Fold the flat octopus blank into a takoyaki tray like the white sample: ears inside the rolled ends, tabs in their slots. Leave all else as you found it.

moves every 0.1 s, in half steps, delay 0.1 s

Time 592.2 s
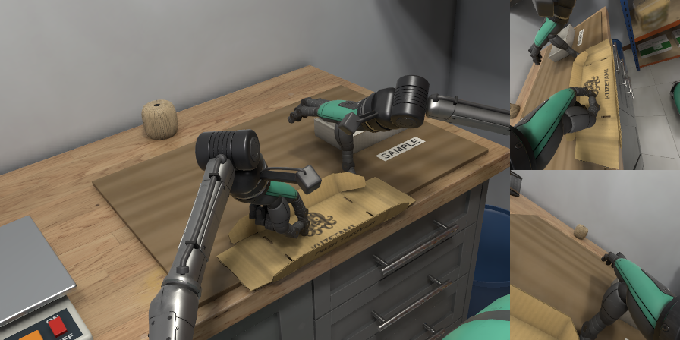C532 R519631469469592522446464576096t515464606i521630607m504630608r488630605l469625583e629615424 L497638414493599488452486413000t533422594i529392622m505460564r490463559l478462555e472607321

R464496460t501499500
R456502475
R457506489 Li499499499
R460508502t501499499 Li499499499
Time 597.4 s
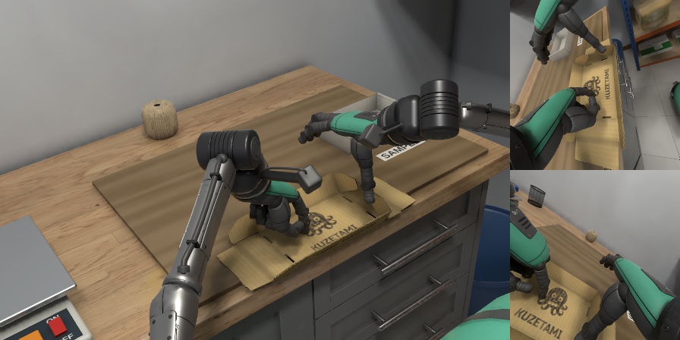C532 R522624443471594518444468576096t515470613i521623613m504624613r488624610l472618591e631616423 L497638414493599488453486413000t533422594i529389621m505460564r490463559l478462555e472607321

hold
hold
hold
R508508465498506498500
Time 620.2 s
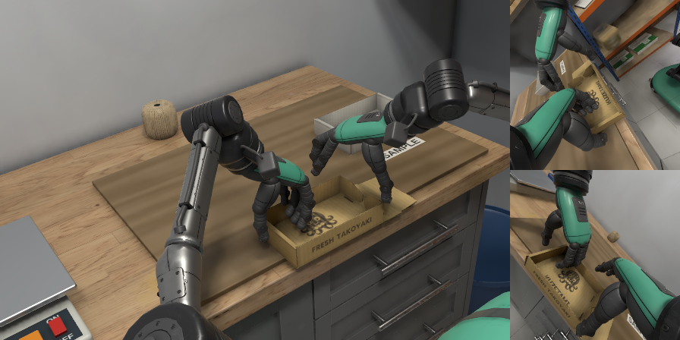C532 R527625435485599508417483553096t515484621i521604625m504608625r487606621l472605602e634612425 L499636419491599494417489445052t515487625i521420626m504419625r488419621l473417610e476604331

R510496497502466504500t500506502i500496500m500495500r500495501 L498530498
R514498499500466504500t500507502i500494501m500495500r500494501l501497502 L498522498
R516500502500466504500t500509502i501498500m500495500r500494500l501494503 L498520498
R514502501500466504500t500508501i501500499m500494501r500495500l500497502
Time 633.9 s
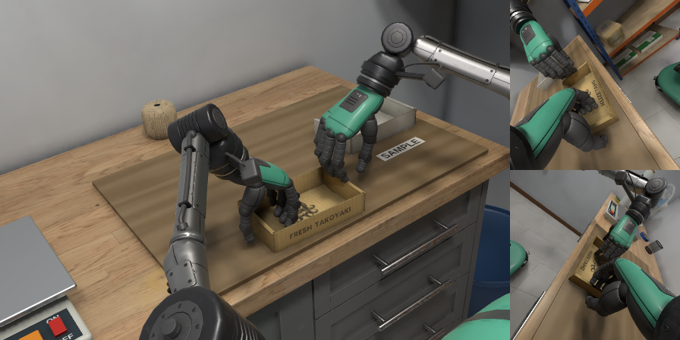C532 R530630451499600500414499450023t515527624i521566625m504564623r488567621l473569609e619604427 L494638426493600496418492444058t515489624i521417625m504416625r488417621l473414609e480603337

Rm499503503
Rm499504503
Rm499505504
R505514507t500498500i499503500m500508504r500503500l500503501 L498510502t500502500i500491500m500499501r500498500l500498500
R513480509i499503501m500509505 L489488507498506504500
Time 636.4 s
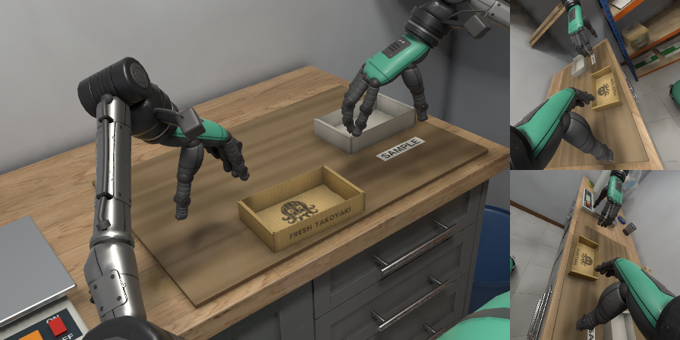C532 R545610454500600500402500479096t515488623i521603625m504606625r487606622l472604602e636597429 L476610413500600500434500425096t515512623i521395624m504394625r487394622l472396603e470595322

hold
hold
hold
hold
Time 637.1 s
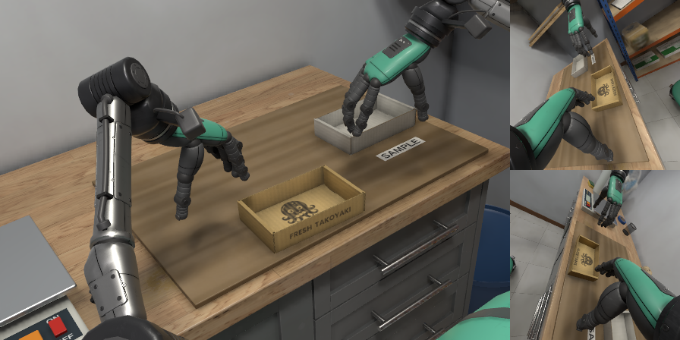C532 R546610454500600500402500479096t515488623i521604625m504606625r487606622l472604602e636597429 L476610413500600500434500425096t515512623i521395624m504394625r487394622l472396603e470595322

hold
hold
hold
hold
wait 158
done
